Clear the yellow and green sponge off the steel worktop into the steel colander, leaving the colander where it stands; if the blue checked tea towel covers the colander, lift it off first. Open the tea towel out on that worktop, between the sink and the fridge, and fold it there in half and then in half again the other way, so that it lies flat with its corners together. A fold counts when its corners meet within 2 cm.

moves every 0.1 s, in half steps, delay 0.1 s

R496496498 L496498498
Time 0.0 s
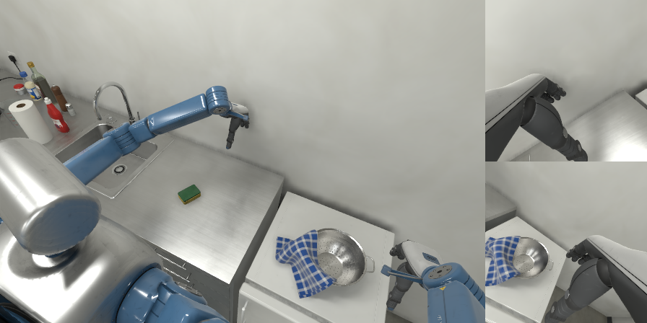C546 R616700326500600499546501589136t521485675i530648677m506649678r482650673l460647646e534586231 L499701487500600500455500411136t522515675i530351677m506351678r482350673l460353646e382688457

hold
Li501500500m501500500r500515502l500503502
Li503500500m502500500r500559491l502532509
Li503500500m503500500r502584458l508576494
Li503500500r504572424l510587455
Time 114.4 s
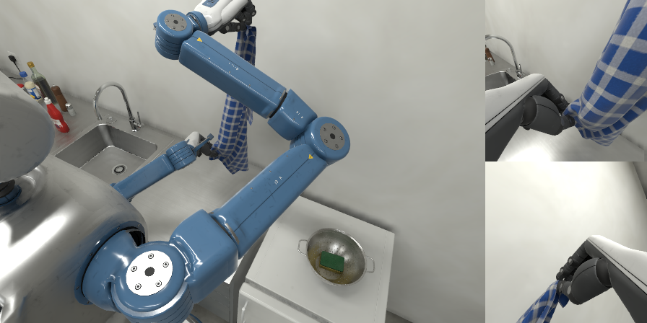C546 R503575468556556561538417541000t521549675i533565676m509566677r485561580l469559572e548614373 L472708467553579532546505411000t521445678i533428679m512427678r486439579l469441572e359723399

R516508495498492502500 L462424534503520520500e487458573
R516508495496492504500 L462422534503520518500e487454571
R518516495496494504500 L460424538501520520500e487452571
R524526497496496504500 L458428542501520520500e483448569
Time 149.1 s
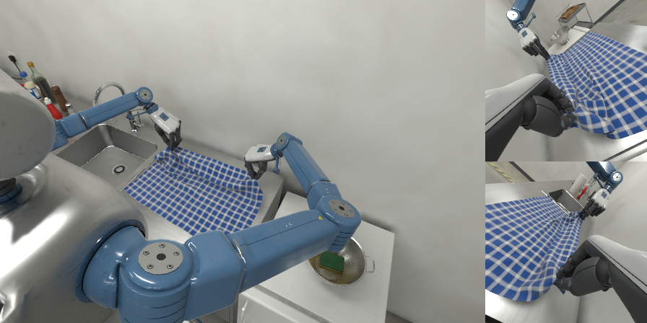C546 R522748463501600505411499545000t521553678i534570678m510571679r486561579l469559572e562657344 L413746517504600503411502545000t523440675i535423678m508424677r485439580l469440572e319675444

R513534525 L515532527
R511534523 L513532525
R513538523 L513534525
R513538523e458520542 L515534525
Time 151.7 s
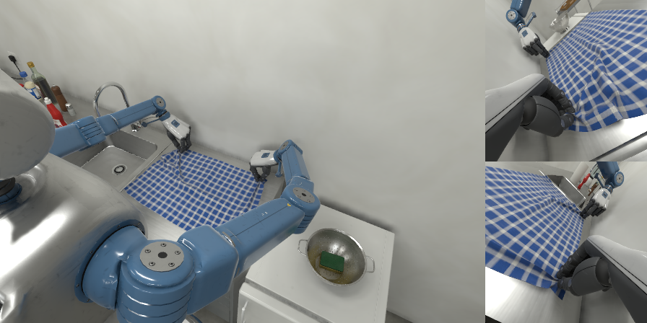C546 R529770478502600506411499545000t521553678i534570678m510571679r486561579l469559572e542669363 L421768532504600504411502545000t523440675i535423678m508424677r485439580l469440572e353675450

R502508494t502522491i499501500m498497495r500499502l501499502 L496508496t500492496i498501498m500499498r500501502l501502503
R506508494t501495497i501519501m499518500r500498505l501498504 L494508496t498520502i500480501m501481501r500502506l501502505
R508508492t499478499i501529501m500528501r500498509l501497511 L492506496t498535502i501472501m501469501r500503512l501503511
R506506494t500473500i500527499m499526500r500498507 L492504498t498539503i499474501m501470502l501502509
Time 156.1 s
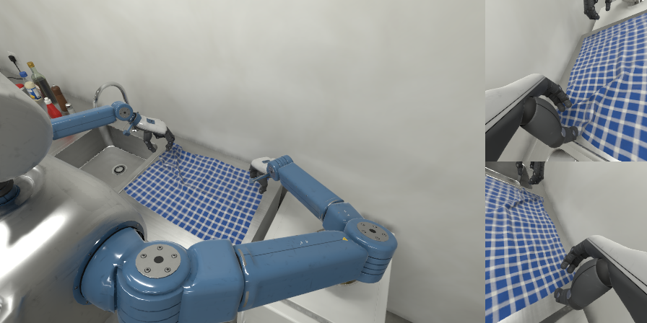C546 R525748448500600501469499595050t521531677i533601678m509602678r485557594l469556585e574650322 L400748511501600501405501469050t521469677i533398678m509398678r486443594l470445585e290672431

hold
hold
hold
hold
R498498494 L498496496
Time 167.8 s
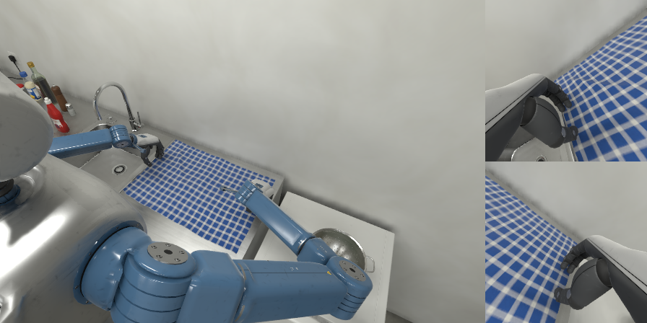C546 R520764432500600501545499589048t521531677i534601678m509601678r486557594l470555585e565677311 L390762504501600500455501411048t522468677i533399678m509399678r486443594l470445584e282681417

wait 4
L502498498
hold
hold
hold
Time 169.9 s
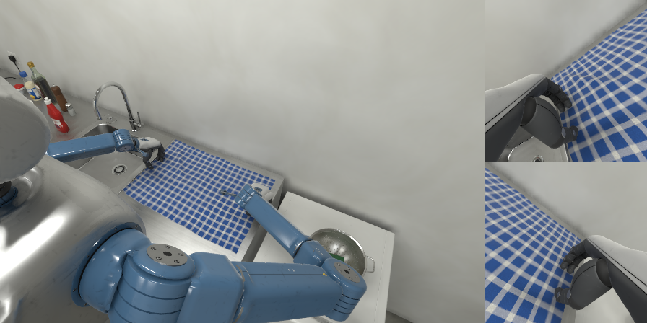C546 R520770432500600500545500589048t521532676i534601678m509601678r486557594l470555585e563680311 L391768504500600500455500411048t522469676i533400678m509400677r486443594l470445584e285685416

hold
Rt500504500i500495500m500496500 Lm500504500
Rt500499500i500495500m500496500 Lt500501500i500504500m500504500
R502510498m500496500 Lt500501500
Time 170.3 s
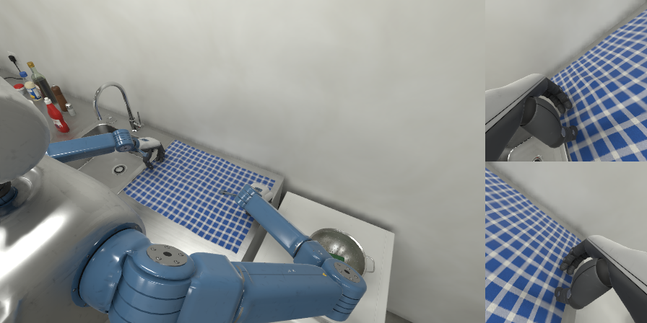C546 R519770432500600500545500589042t521533676i534595678m509597678r486557594l470555585e563680311 L391768504500600500455500411043t521467677i533403678m509404677r486443594l470445584e285685417

Ri500495500m500496500 Li500503500m500504500
Ri500495500m500496500 Li500503500m500504500
Ri500495500m500496500 Li500503500
Ri500495500m500496500 Li500503500m500504500
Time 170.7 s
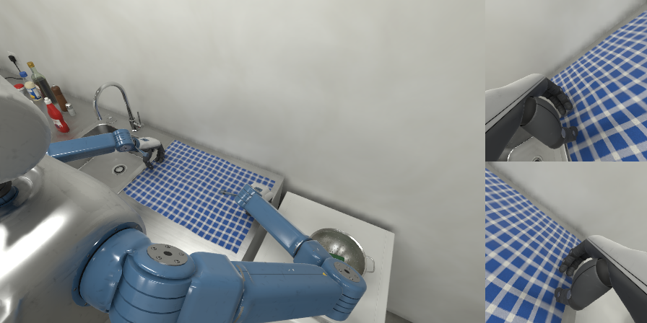C546 R520770432500600500545500589037t521532676i534588678m509591678r486557594l470555585e563680312 L391768504500600500455500411039t521469676i533408678m509410677r486443594l470445584e285685417

Ri500495500m500496500 Li500503500
Ri500495500m500496500 Li500503500m500504500
Ri500495500m500496500 Li500503500m500504500
Ri500495500m500496500 Li500503500
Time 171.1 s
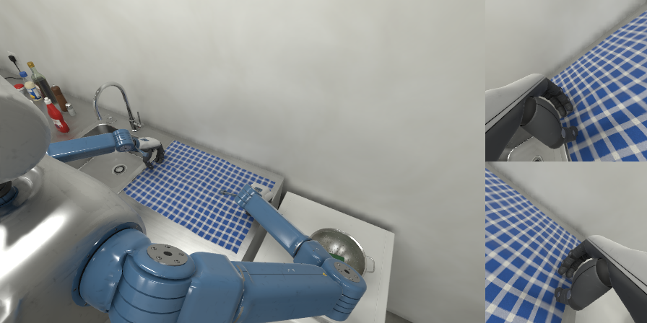C546 R520770432500600500545500589032t521532676i534583678m509587678r486557594l470555585e563680311 L391768504500600500455500411035t521468676i533411678m509413677r486443594l470445584e285685417

Ri500495500m500496501 Li500503500m500504500
Ri500494500m500496501 Li500503500
Ri500494499m500495500 Li500503500m500504500
Ri500494500m500495500 Li500503501m500504501
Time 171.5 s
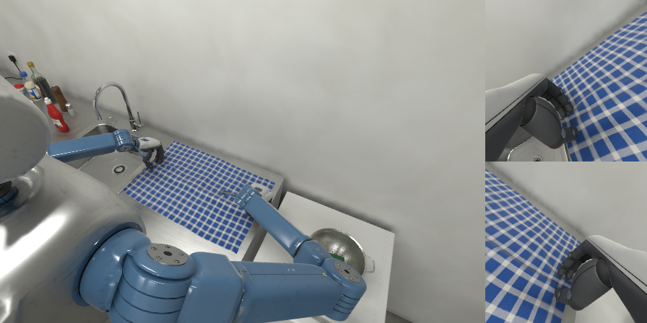C546 R520770432500600500545500589026t521532676i534577678m509581678r486557594l470555585e563680311 L391768504500600500455500411031t521468676i533415677m509417677r486443594l470445584e285685417

Ri500494500m500495500 Li500503501m500504501
Rm500495500 Li500504500m500504500
Ri499496499m500495500 Li500505500m500505500
Rm500495500 L498512494500500500500i500505500m500505500
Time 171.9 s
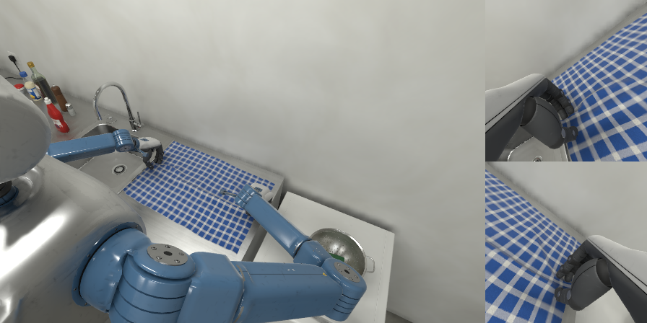C546 R520770432500600500545500589020t521532676i534571678m509575678r486557594l470555585e563680311 L391768505500600501455501411027t521469676i533419678m509423678r486443594l470445584e285685416

Rm500496500 Li500504500m500504500
Rt501510499i499497499m500499499l501500499 Li500505500m500505500
Rt502523496i497491497m499494496r500500497l501501497 Li500505500
Rt503535491i496486494m499489493r500500496l501501496
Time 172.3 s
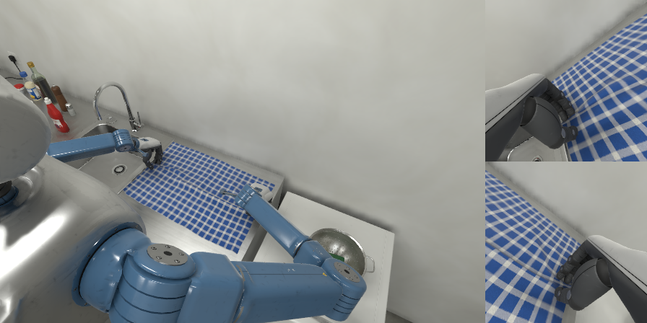C546 R519771432500600500545500589007t521540675i532566677m509570676r486557593l470556584e563680311 L391768505501600500455501411019t521468676i533427678m509430677r486443594l470445584e285685416

Rt503532490i496487494m499487493r500500496 Lt500495500i500502500m500499500
Rt503527491m499488495r500500496l501501496 Lt501483498i499504498m499505498r500499498l500500499
Rr500500496 Lt502470493i497510495m499511494r500500496l500500496
Rt502527491m497488495r500501496l501501497 Lt503463489i496514494m498516492r500500496l501500496
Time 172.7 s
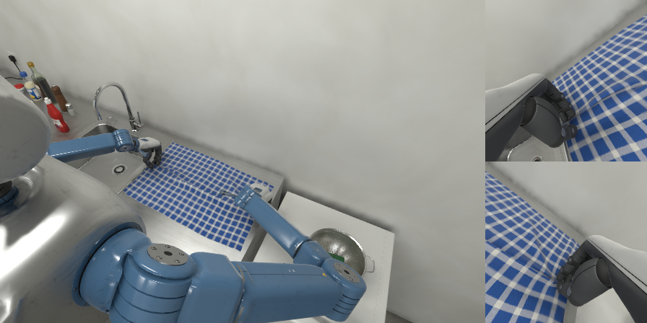C546 R520771432500600501545499589000t523547674i532565676m510566675r486557588l470557579e563680311 L391768504500600500455500411007t521460676i532431677m508432676r486443593l470444584e285685416

Rt502528491r500501496l500501497 Lt503471490i497513495r500500496l501499496
Rr500501496l500500497 Lt503474491m498511494r500500496l501499496
Rr499501496l500501497 Lt503472491i497514495r500500496
Rt502528490m498488493r499501496l500501497 L500510494r500499496l500499497
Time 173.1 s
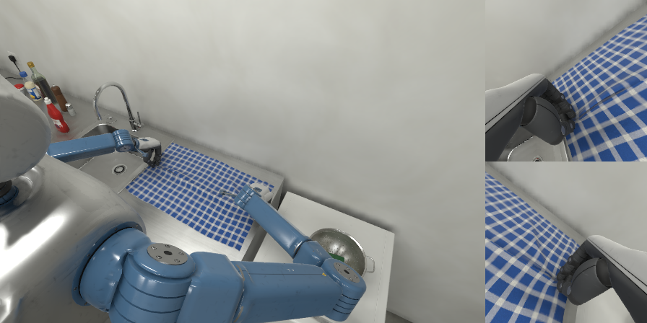C546 R519770432500600501545499589000t523548675i532566676m509566676r486558583l470558576e563680311 L391768505501600501455501411000t521453674i533434676m508435676r486443587l470444578e285685416

Lt504472491r499499496l500499497
Rr500502498l500501498 Lt505471490i495511495r499499496l500499497
Lr499499496l500499497
Rm503491495r500502499
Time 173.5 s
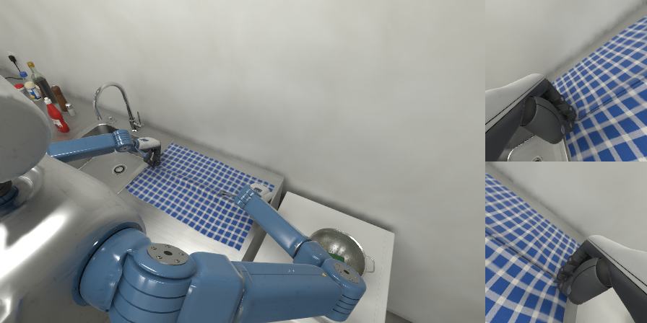C546 R519771432500600501545499589000t522550675i532566677m504563675r486560580l469559573e563680311 L391768505501600501455501411000t520452675i533435676m505435676r486442583l470442574e285685416

Lr500498498l500499498
Ll500499499
Lt505472490r500498499
Lr499498499
Le504500504
R502492496 L500496496
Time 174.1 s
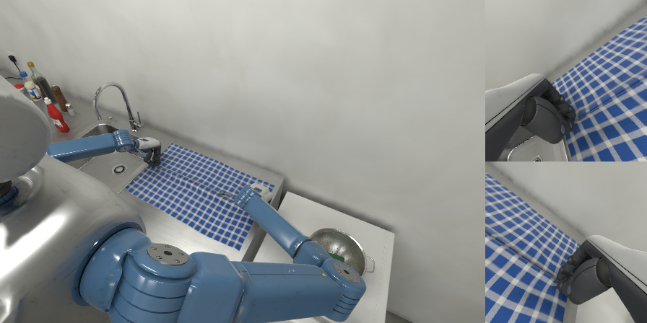C546 R519771432500600501545499589000t522550675i532566677m504563675r486561580l469560572e563680311 L391768505501600501455501411000t520452675i533435677m505435676r485439580l469441572e285684417

R502476496 L500480496
R502456498e512480503 L500460496
R500442498e514472505 L500442498
R502438500m502496497 L500438500
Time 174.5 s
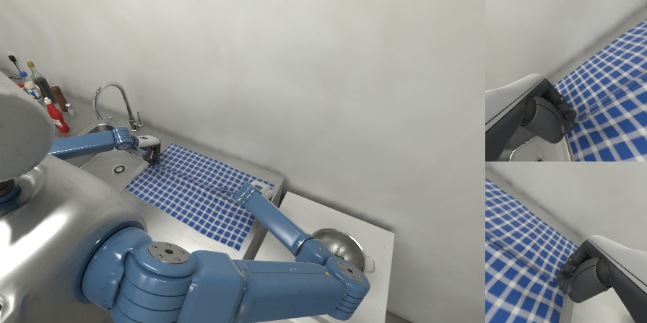C546 R520765432500600501546499589000t522557673i532566677m506559673r486561580l469560572e564678311 L391763504501600501455501411000t520451675i533434677m505435676r485439580l469441572e283683417

R504438504502500500500 L502440504
R511432514506500498500m501494496 L509434512504500498500
R519424525510500496500i497490494m498497496 L513422519510500496500
R524414535512498493500e513470515 L517414525512500493500
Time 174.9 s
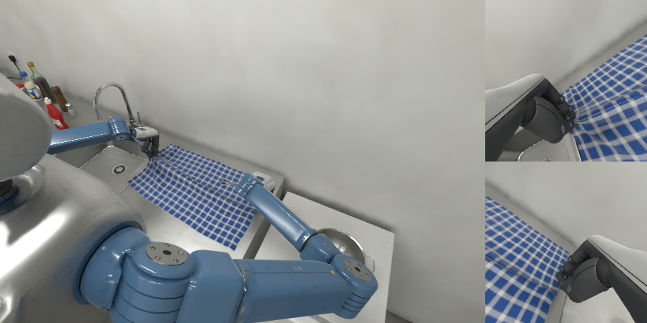C546 R521751435502600505546495589000t523556673i533567677m507560673r486561580l469560572e567673310 L392749506502600503455504411000t520451675i533434677m505435676r485439580l469441572e281678419

R526410537512500493500t502518493m501499497r499501499l500500499e513466519 L519406529514500493500
R526406539514500493500t500509497i497493497m500501500r500501497l499501497e511470520 L521404531514500491500
R524406537514500493500t499501499i498497498m500504501r500501497e509474518 L521404531514500491500
R526406537514500491500t498493501i499500500m500507503r500501497e507474520 L521404531514500493500
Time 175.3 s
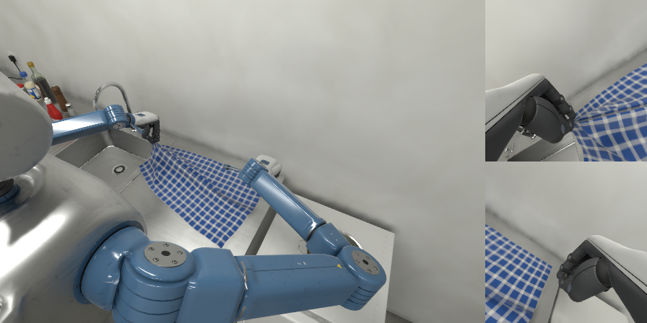C546 R527731444507599514545485588000t523559672i533570677m507564673r486561578l468560570e570667313 L396730514507599513456515412000t520451675i533434677m505435676r485439580l469441572e281674422

R526406539514500491500t498487503i501503501m500509505r499502499e507474518 L519404531516500493500
R526414537514500493500t498491504i502504502m500510505r500495517l502495515e505478518 L519410529516500493500
R524420533514500495500m501505503e505480516 L517422525512500493500
R517438523510500496500t500501501i500501500e503486514 L515438519510500494500
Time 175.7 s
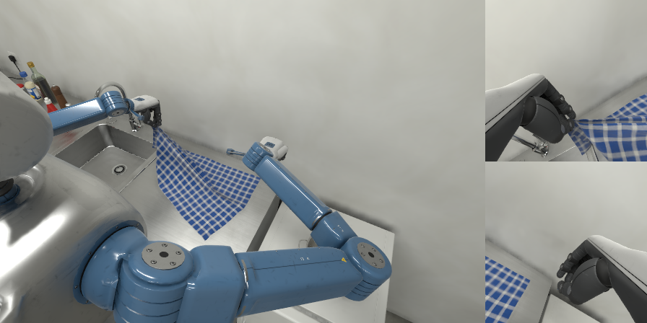C546 R533710455512596524544473586005t521548676i535575679m508574678r486557589l469556581e572660316 L401709522512596524457527414000t520451675i533434677m505435676r485439580l469441572e283670426

R513456515508500496500t500504500m501500500l501500504e501490512 L511456514508500496500
R506478508t500504500 L504476504
R502492500t500504500
Rt500503500
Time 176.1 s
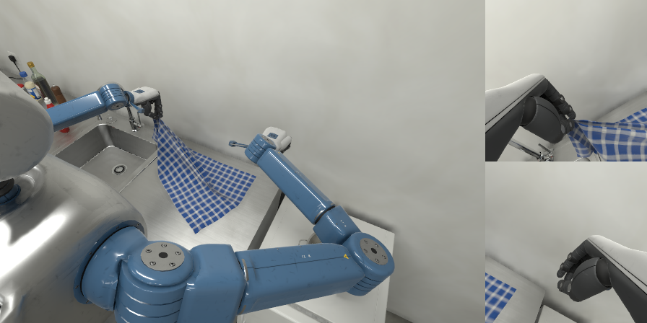C546 R535705457514595527543469585001t521552676i534574678m508574678r486557593l470555585e572658317 L403702524514595527457531415000t520451675i533434677m505435676r485439580l469441572e284670427

Rt500504501i500499500m500499500
hold
Rt500504501
Rt500504499i499498500m500498499
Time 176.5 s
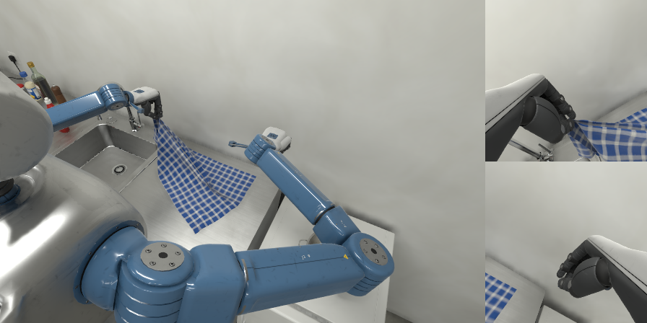C546 R535705457514595528543469585000t521556677i534573678m508573678r486557593l470556585e572658317 L402703524514595527457531415000t520451675i533434677m505435676r485439580l469441572e283670427

Rt502516494i498492497m500493496r500501497l500500497
R502498496t502520492i497490496m499491495r500500496l501500496
Rt503527488i496487494m499488493r500500496l501501496
R500498496t503521492i497490496m499490495r500500496l502501496
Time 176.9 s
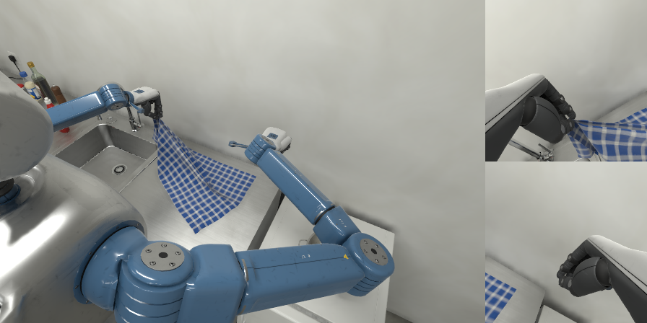C546 R535705457514595528543469585000t521560676i533571678m508572677r486557590l470556582e572658317 L402703524514595527457531415000t520451675i533434677m505435676r485439580l469441572e283670427

Rt502512495i499495497m500495497r500500496l501501496
Rt501504498i500498499m500499499r500501496
R500498498t500499500i501501500m500501501r500501496l500500497
Rt500499500r499501496l500501497
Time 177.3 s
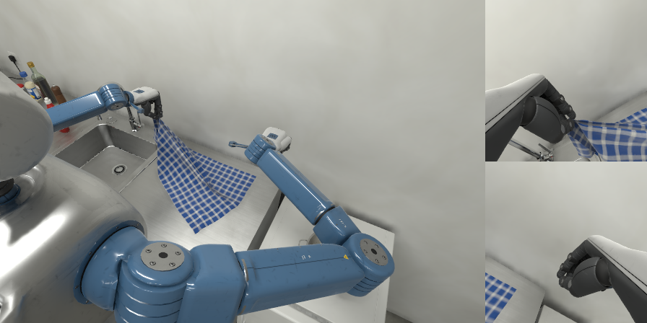C546 R535705457514595528543469585000t521560675i534572678m509572677r486557586l470557577e572658317 L402703524514595527457531415000t520451675i533434677m505435676r485439580l469441572e283670427

Rr499502498l500501498
Rr499502500l500501500
Rr500501502l500500502
Ri499499500
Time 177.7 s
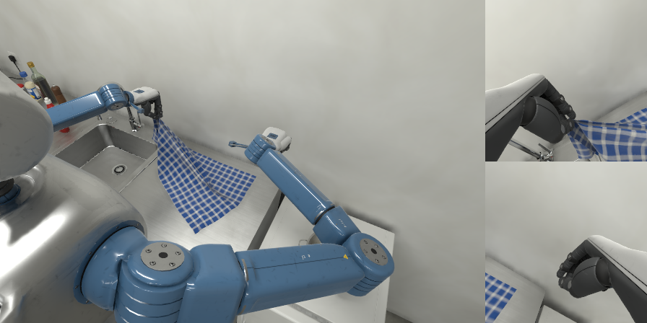C546 R535705457514595528543469585000t521559676i535573678m508573678r486559583l469558575e572658317 L402703524514595527457531415000t520451675i533434677m505435676r485439580l469441572e283670427

Rt499501500l501499502
Rr500500501
hold
hold
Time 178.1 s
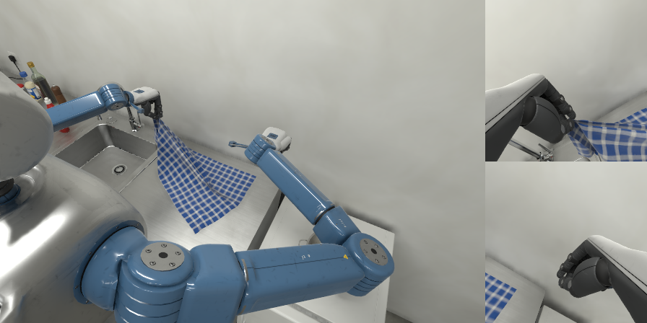C546 R535705457514595528543469585000t521558676i534573678m508573678r486559585l470557578e572658317 L402703524514595527457531415000t520451675i533434677m505435676r485439580l469441572e283670427

Rt500502499m500499499
Ri499499499
Ri499498499
Rt499502500
hold
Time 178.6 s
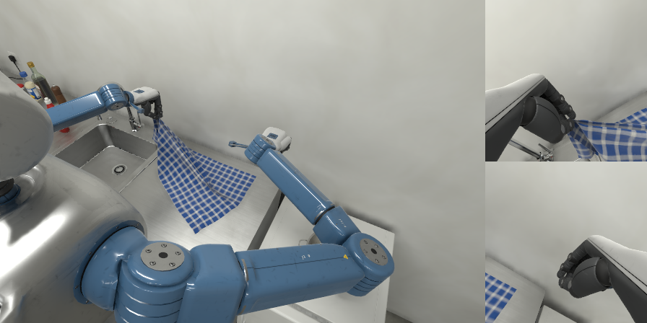C546 R535705457514595528543469585000t521559675i533573678m508572677r486559586l470557578e572658317 L402703524514595527457531415000t520451675i533434677m505435676r485439580l469441572e283670427

hold
hold
Rm500499500
hold
hold
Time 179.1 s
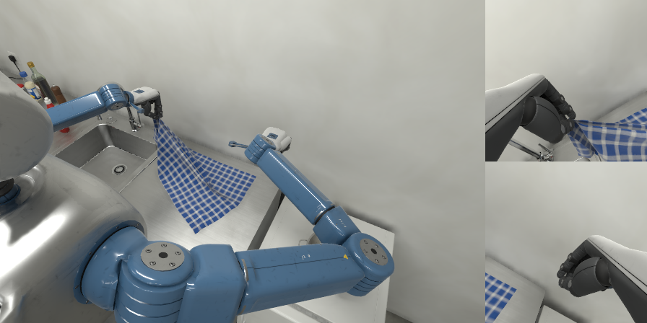C546 R535705457514595528543469585000t521559676i533573678m508573678r486559586l470557578e572658317 L402703524514595527457531415000t520451675i533434677m505435676r485439580l469441572e283670427

hold
hold
hold
R488512495498500502500i500499500
R476528491494502502500t499494500i501507501m501507500r500499502l501500502
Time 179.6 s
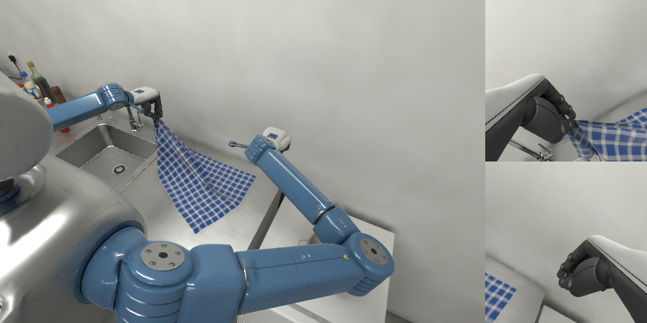C546 R535705457514595528543469585000t521559676i533573678m508573678r486559586l470557578e572658317 L402703524514595527457531415000t520451675i533434677m505435676r485439580l469441572e283670427

R459548488492504504500t499479501i502517502m501523502r500498504l501498504
R449558486490504506500t499471501i500524501m500528501r500499507l500499506
R445568485488504507500t500475500i500524499m499519499r500499506l500499505e476532533
R443568487488504507500i499516499m500513499r500500503e474532537
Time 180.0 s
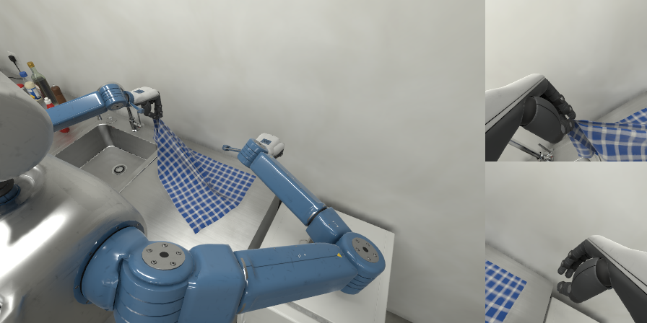C546 R527714455511597522546475585028t520541677i535588679m509592679r486557590l470555582e569664320 L402703524514595527457531415000t520451675i533434677m505435676r485439580l469441572e283670427

R443568485488506507500i500509499r500500502e472536535
R443568483488504507500t501498500e468538534
R449566484488504507500t501500500e469534529
R457564484488504505500
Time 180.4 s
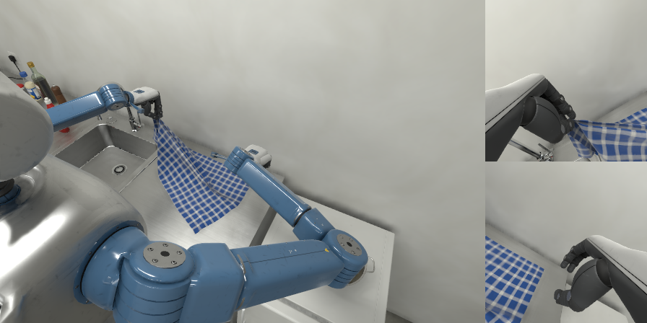C546 R515729452507599513550485585056t520528676i534604678m509605678r486557594l470555585e564671326 L402703524514595527457531415000t520451675i533434677m505435676r485439580l469441572e283670427

R463560484492504504500
R467556484494504504500
R471558481494504504500 L502496496
R471558483496504504500e477528511
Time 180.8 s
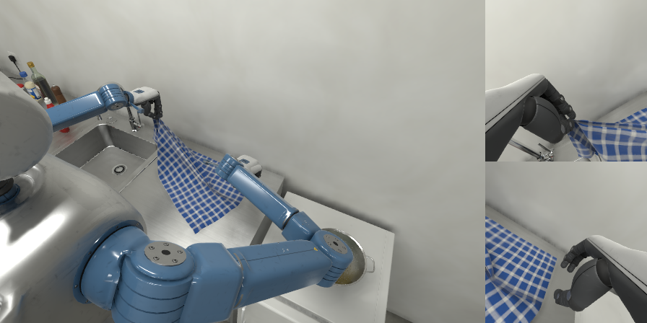C546 R506743448504600506553493585056t521528676i534605678m509605678r486557594l470555585e558678329 L402703524514595527457531415000t520451675i533434677m505435676r485439580l469441572e283670427

R471560483496506504500e477526511
R473556483494506502500
R477548485494504502500
R483536489
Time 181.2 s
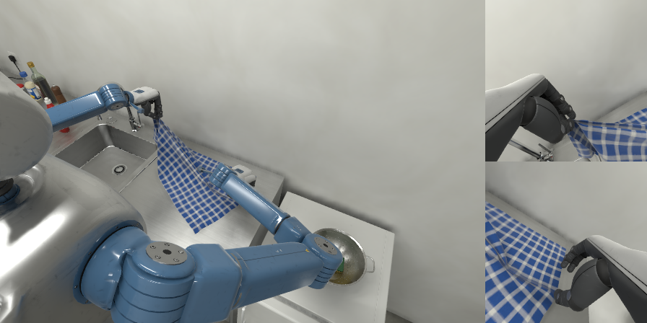C546 R500756445501600502556498583056t521528676i534605678m509605678r486557594l470555585e554684331 L402703524514595527457531415000t520451675i533434677m505435676r485439580l469441572e283670427

R492518492
R496504494500500502500
hold
R502496498
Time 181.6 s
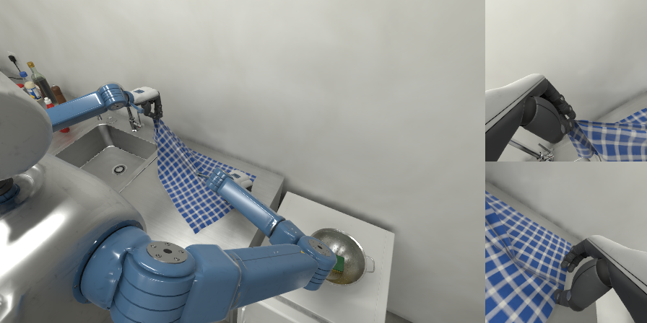C546 R497761444501600501557499582056t521528676i534605678m509605678r486557594l470555585e551687330 L402703524514595527457531415000t520451675i533434677m505435676r485439580l469441572e283670427

hold
hold
hold
R502496498
hold
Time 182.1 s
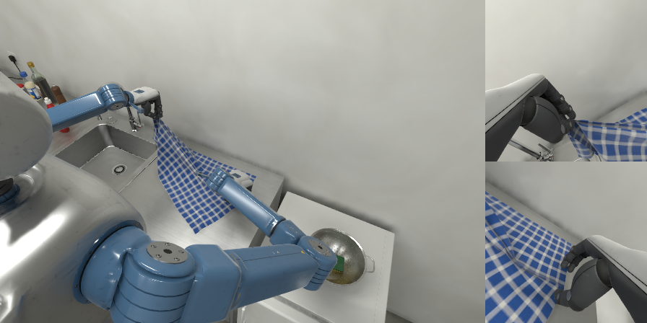C546 R497761444500600501557499582056t521528676i534605678m509605678r486557594l470555585e551687330 L402703524514595527457531415000t520451675i533434677m505435676r485439580l469441572e283670427

hold
hold
hold
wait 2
R489508488500506500500
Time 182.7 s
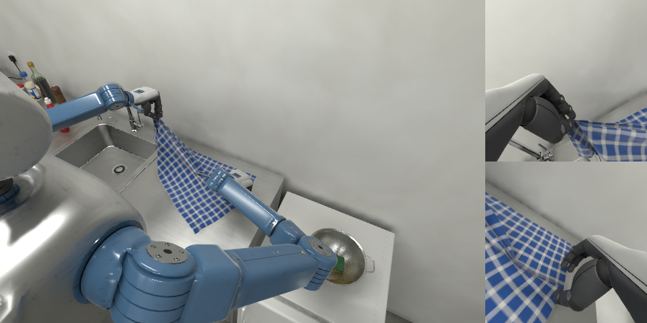C546 R497761444500600501557499582056t521528676i534605678m509605678r486557594l470555585e552687330 L402703524514595527457531415000t520451675i533434677m505435676r485439580l469441572e283670427

R479520479500512500500
R479526477500512500500
R487524485500510500500
R494526490e488510509
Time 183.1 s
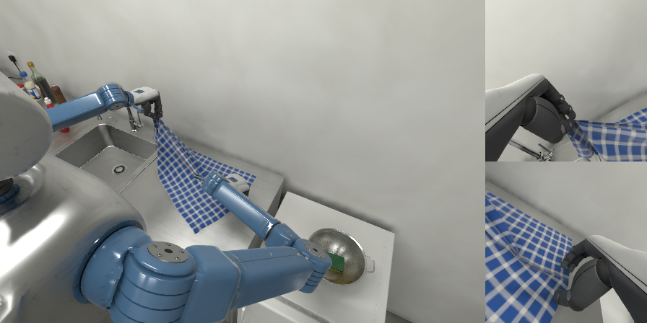C546 R494765441500600501563500578056t521528676i534605678m509605678r486557594l470555585e549690330 L402703524514595527457531415000t520451675i533434677m505435676r485439580l469441572e283670427

R498526496
R502524498
R502522496
R500512496
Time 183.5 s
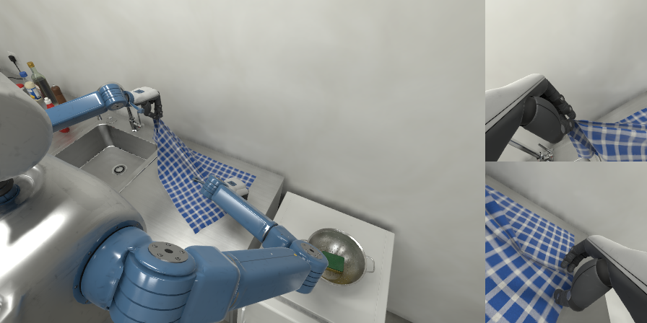C546 R493770440500600501564500577056t521528676i534605678m509605678r486557594l470555585e547693330 L403703524514595527457531415000t520451675i533434677m505435676r485439580l469441572e284670427

hold
hold
Rt501500501
Rm499501501
